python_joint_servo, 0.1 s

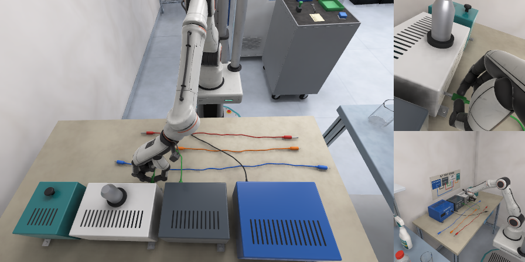R joints 9 24 100 -67 52 111, 706 -219 896, 36 -1 -93, -1 -100 0, 0, tips 24 51 154, 26 79 156, 10 64 89, -14 61 80, -32 59 72. Torso joints 427. Base. Camera 955 -2 1564, -58 -7 -81, -3 100 -6
arm.servo_j([0.154, 0.413, 1.739, -1.164, 0.904, 1.933])
arm.gripper.move(0.000)
arm.move_thumb(0.024, 0.051, 0.154)
arm.move_index(0.026, 0.079, 0.156)
arm.move_middle(0.010, 0.064, 0.089)
arm.move_ring(-0.014, 0.061, 0.080)
arm.move_little(-0.032, 0.059, 0.072)
torso.move(0.427)
base.move(0.000, 0.000, 0.000)

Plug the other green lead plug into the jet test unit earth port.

arm.servo_j([0.152, 0.420, 1.729, -1.166, 0.903, 1.936])
arm.move_thumb(0.028, 0.068, 0.146)
arm.move_index(0.029, 0.063, 0.147)
arm.move_little(-0.030, 0.059, 0.073)
